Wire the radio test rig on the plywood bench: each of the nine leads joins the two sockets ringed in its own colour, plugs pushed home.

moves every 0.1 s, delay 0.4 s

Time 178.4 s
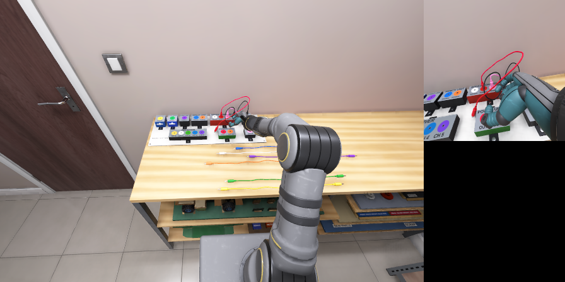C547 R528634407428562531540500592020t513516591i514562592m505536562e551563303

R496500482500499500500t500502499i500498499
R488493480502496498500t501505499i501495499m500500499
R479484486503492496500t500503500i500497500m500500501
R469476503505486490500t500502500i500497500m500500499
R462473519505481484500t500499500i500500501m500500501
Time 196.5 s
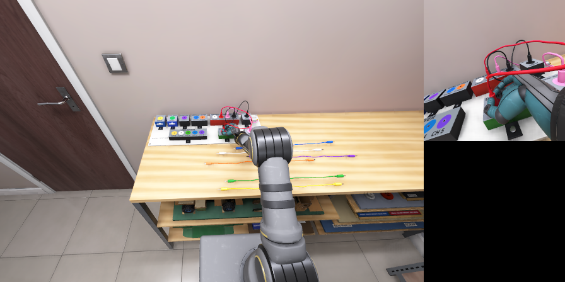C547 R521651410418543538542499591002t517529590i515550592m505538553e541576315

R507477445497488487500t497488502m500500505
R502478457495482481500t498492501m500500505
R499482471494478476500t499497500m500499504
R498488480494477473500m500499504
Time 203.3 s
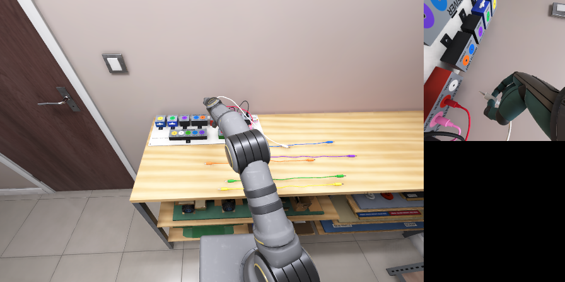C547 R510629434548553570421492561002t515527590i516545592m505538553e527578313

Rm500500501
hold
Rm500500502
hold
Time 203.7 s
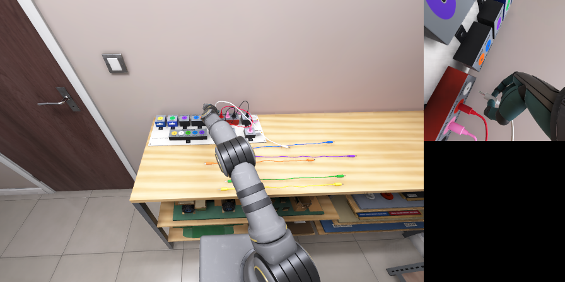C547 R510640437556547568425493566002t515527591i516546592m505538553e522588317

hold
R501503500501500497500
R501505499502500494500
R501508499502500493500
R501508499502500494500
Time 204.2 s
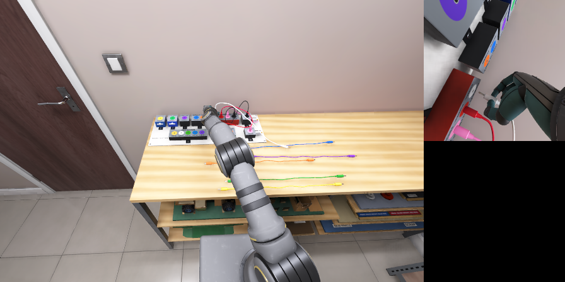C547 R510642437556547568425493566002t515527591i516546592m505538554e522590318

R501508500
R501507500
R501505500
hold
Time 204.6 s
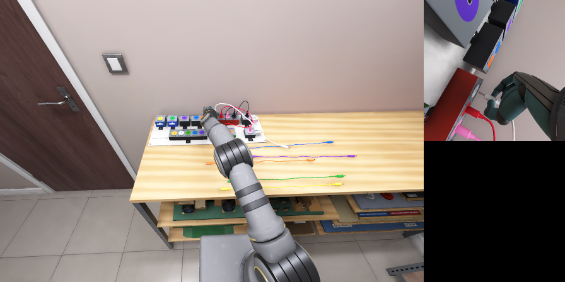C547 R510644437559542569425496566002t515527591i516546592m505538555e521591318

hold
hold
R501501500t501506497i500495497
Rt502510495i502491495
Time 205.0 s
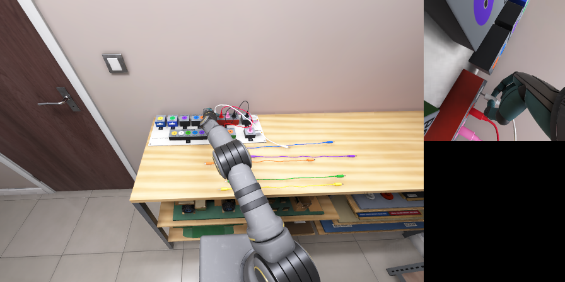C547 R510646437560540569425497566002t515527591i516546592m505538555e520593319

R501503500t502512494i502489493
R501506500t502515492i503487491m500500499
R501508501t503517491i504485489
R501510501t503519489i504482487
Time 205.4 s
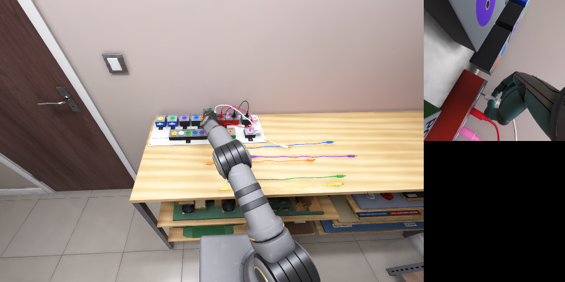C547 R510646437560540569425497566002t514527591i516546592m505538555e520593319

R501510501t504521487i505481485m500500499
R500511500t504523485i505479482
R500510500t505523484i506478481
hold
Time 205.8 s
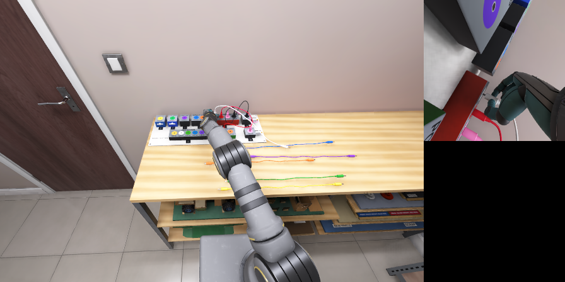C547 R510647438560540569425497566001t514528590i516546592m505538554e520594319

hold
hold
hold
hold
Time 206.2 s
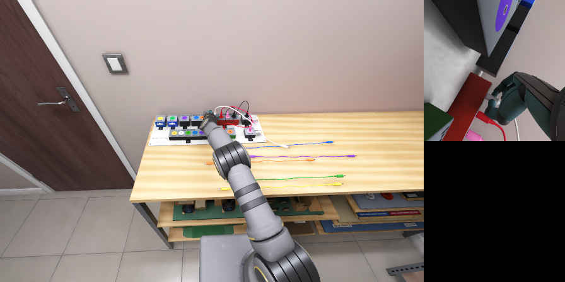C547 R510649438560540570425496566001t514528590i515546592m506538553e520595320

hold
R500500500t503513493i503487491
R499495498t500499500i500499500
R494486493i500501500
R489476488t500498500i500502500
R486461483500500500500t500498500i500502500
R486452481498498501500t500496500i499507500m500499502
R493450483493492504500t500491500i499511499m500500505
R501455487488485509500t499488501i498515499m500500505
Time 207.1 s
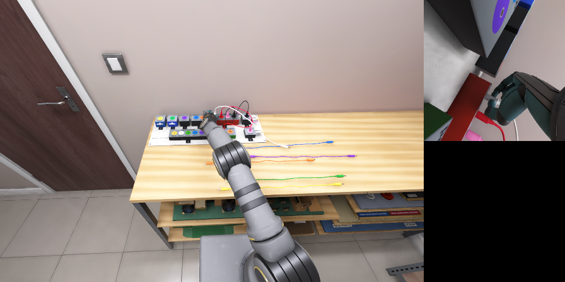C547 R510648437560541569425497566002t514527591i515547593m506538553e520594319

R513465491483479512500t499489500i498512499m500500505e519471488
R523475494480476515500t499495500m500500504e522483497
R538484493477479517500m500499504
R553489491475486518500i500501500
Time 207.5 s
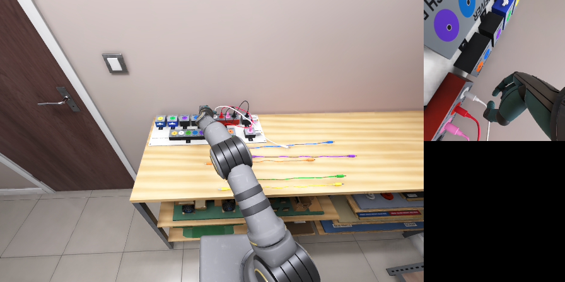C547 R502633430559542569425497566010t514523590i515553592m506537555e514580311

R569493486476500517500
R579496482479513514500
R580498480485524510500
R576500480490532507500
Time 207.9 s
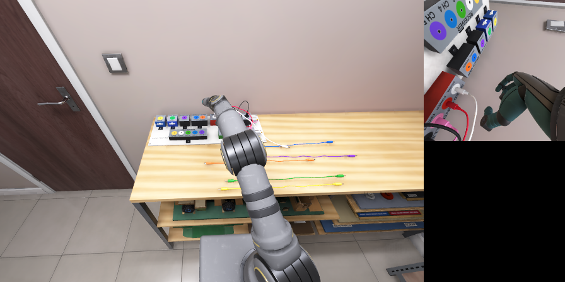C547 R510627430534562570411497546025t513514591i513565592m506537561e526576311

R570503480494536504500e493487487
R564507479497538501500e485491488
R559512476498538499500e478496490
R555517474498538498500
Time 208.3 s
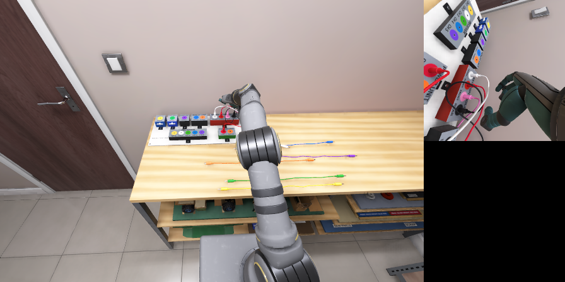C547 R531626425526581552415494552024t513514591i513565592m506536562e534574312

R552521472498538497500
R551525471498539496500
R549528470499539495500
R547529469499538494500
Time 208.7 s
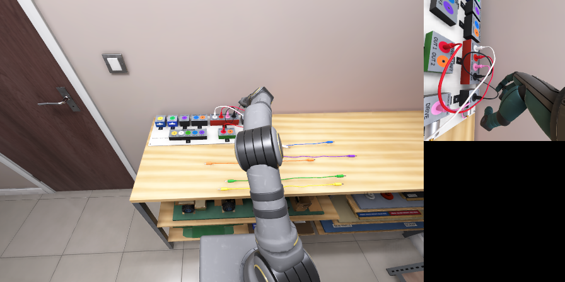C547 R552628418540585534442495581024t513514591i513565592m506536562e531571309

R546530469499538494500
R546531469498537494500
R543533472499533495500
R539535476499527496500e491552516
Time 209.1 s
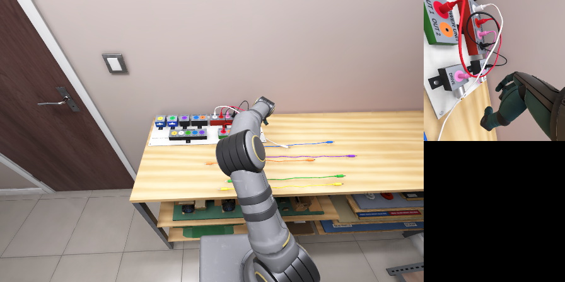C547 R569636409553584513479498598024t513514591i513565592m506536562e521575309

R530534482499518497500
R522529488
R513520493
R506511497500502500500
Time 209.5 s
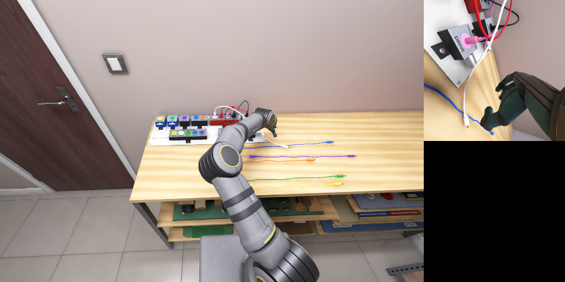C547 R583645399558581490517500598024t513514591i513565592m506536562e512591313

hold
hold
hold
hold
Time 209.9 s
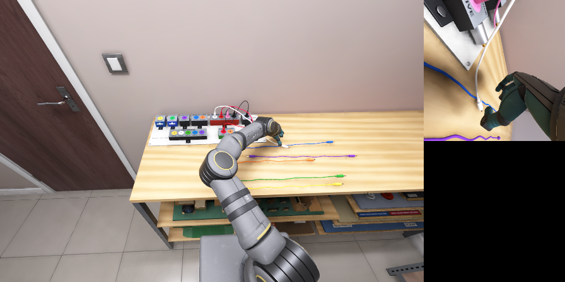C547 R592655393557579480533500594024t513514591i513565592m506536562e512601316

R504506499t501505500i501495500
R508512497500501500500
R511516496500501499500i501495500
R512517495i500495500
R510515496500501499500i500495500
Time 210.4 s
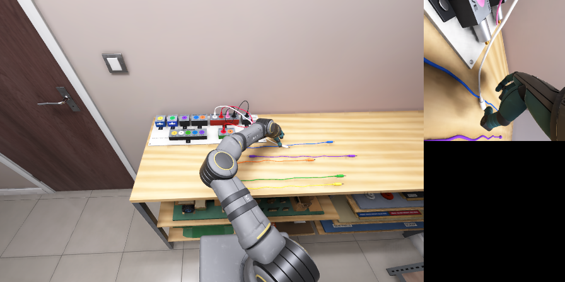C547 R592656393557579480533500594024t513514591i513565592m506536562e512601317

R508511497t500502500i500495500
R506508498500501500500t501503500i501495500
R505505499t501504500i501495500
R504504499t501504500i501495500
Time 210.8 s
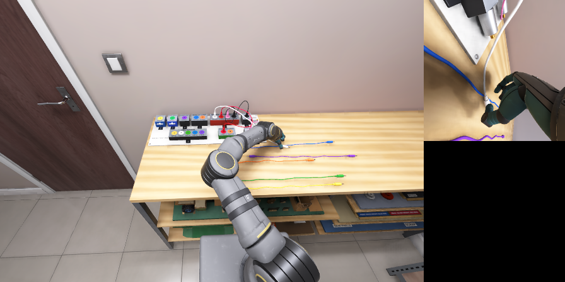C547 R594660393558579479534500594017t514519591i514559592m506536562e513603318

R503503499t500504500i500495500
Rt500504500i500495500
Ri500495500
Rt500503499i501495500
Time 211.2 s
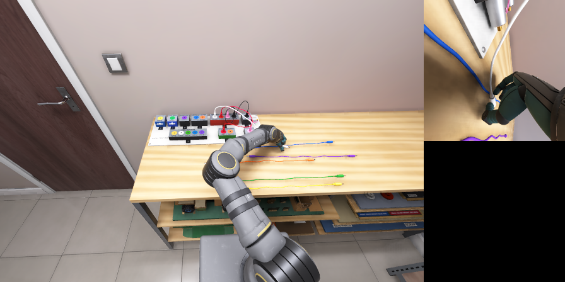C547 R596663392558579479535500594011t514521591i515553592m506536562e514604318

Rt500499499i500499499
Rt500503498i501496498m500500499
Rt500506497i501493496m500500497
Rt501508497i502492496
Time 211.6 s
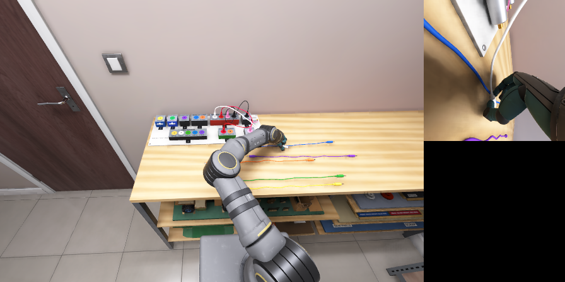C547 R597663392558579479535499594004t515526591i515548592m506536562e514604319

Rm500500497
R500500499m500500497
R500494499t501507497
R499486500i500492496m500500497
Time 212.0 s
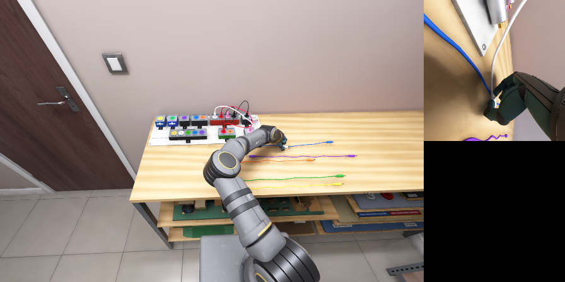C547 R597663392558579479535499594002t514527590i516547591m506536561e514604319

R500475500
R500467500
R501467500m500500498e498486495
R501471500e499490497
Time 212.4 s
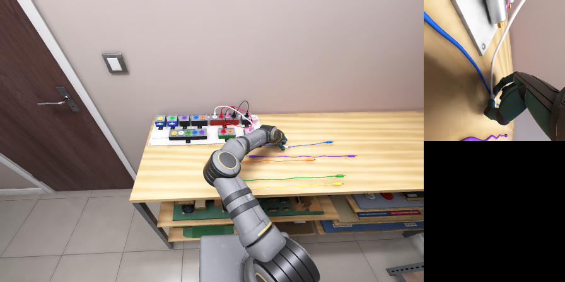C547 R597663392558579479535500594002t515527590i517547591m506536557e514604319

R501481500
Rm500501499
hold
hold
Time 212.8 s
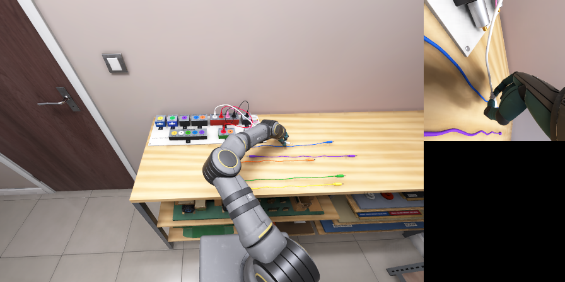C547 R597654392558579479535500594002t515527590i515547591m506536555e514600318

hold
hold
hold
R500491500
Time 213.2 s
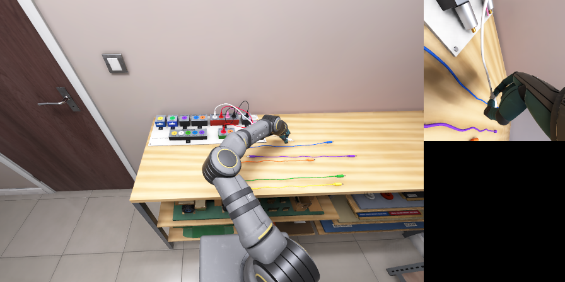C547 R597650392558579479535500594002t515527590i515547591m506537553e513598317

R500481500
R500467500
R501459500
R501459500
R501466500
R501478499
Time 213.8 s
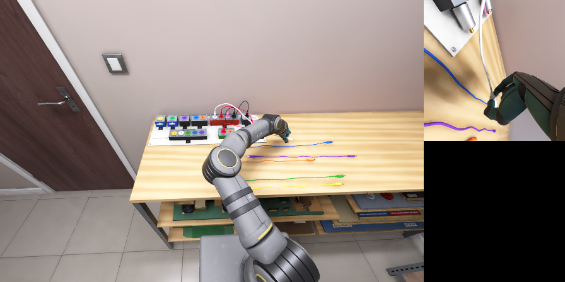C547 R597647392558579479535500594002t515527590i516547591m506537553e514596316

hold
R501495500
hold
hold
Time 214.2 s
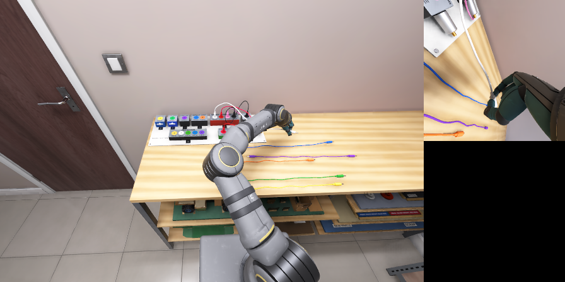C547 R597636392558579479535500594002t515527590i516547591m506537553e514592315

hold
hold
hold
B500501500
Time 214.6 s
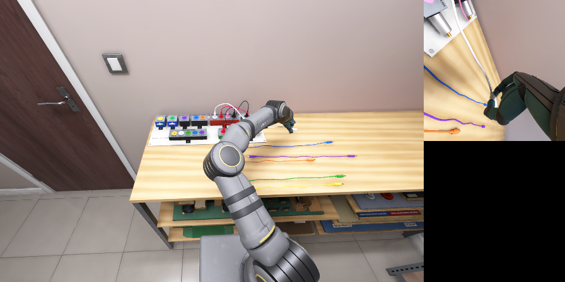C547 R597633392558579479535500594002t515527590i516547591m506537553e514591315

B500507500
B500520500
B500535500
B499548500
B499556499
B499562499
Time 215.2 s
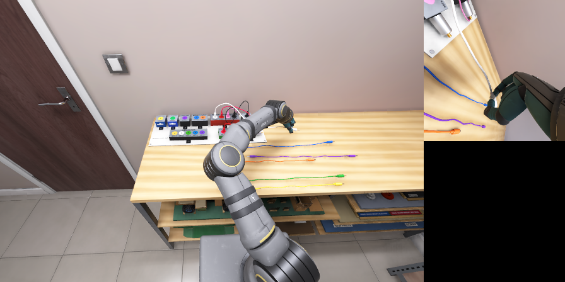C547 R596634392557579479535500594002t515527590i516547591m506537553e514591315

B499563499
B499561500
B500555500
B500545500
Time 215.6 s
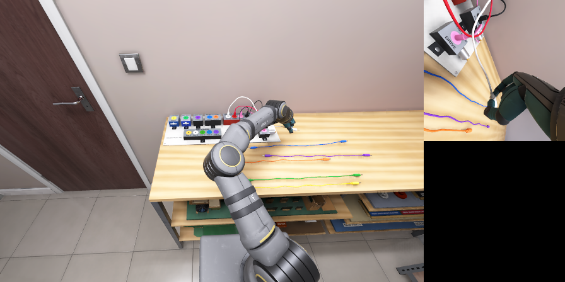C546 R589626387557579477537500593002t515527590i516547591m506537553e508584312

B500532499
B499518499
hold
hold
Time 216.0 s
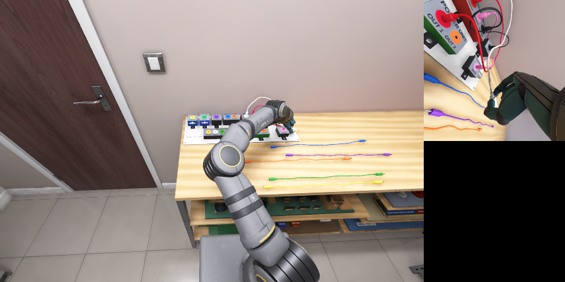C547 R587631386558579479535500594002t515527590i516547591m506537553e507589309

hold
hold
hold
hold
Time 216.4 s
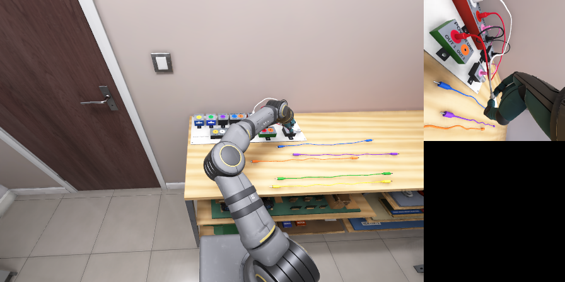C547 R595629391557579478536500593002t515527590i516547591m506537553e512587315

hold
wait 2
R491498502501497505500
R481495505503494510500
R465492509505490518500
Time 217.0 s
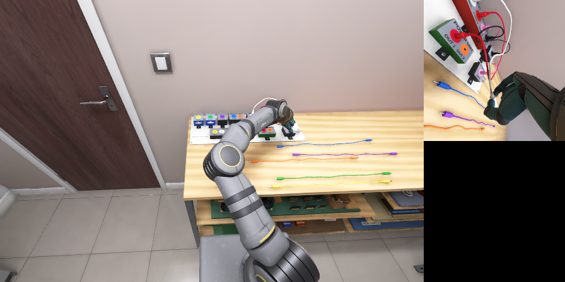C547 R594629391557579478536500593002t515527590i516547591m506537553e511587315

R453489512507486525500
R444488514508484530500
R439487514508484533500e521459480
R436487513507485535500e521467483
R434488512507487536500
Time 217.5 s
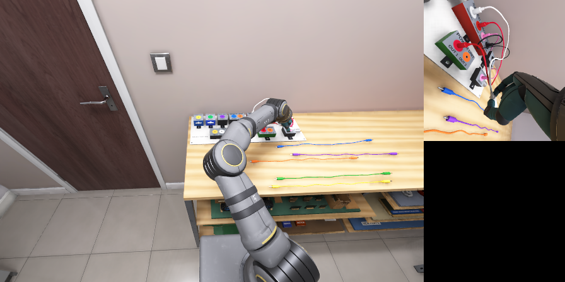C547 R589628392552584482532500595002t515527590i516547591m506537553e511582313

R434490511507490538500
R434492510506494538500
R437494509505499539500
R439495509505504539500
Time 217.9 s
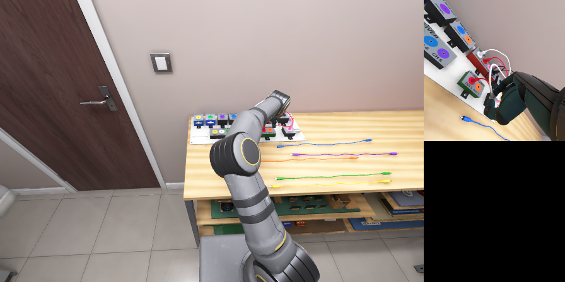C547 R570625397524597496516500599002t515527590i516547591m506537553e517569307

R444498510505508538500e505496497
R449501511506511537500e502497497
R454506512507514536500e500499499
R458511513508516535500
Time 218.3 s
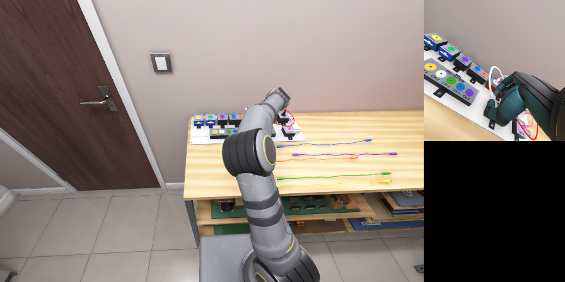C547 R548623400484599503508498600002t515527590i516547591m506537553e522563304

R463520514508517531500
R468529515507517527500
R476537513505514520500
R483542512504510514500
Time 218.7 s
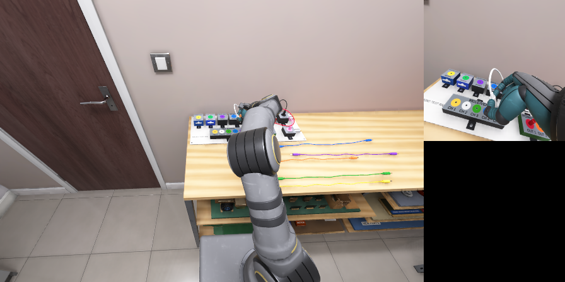C547 R530623404448585512518497598002t515527590i516547591m506537553e524562303

R490540509
R494534507
R498522504
R499512502
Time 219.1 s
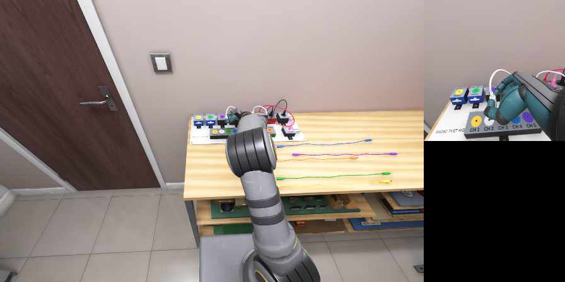C547 R519630409429564528536498593002t515527590i516547591m506537553e522565305

hold
hold
hold
hold
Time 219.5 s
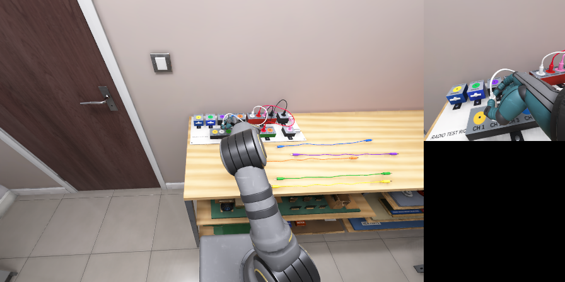C547 R516641411426559533540499592002t515527590i516547591m506537553e520571310

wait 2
R500503501
R499507502
R499510502
R499510501
hold
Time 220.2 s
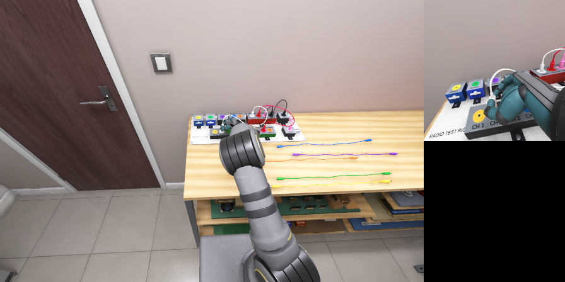C547 R515642412426558533540499592002t515527590i516547591m506537553e520572311

R500504500
hold
hold
hold
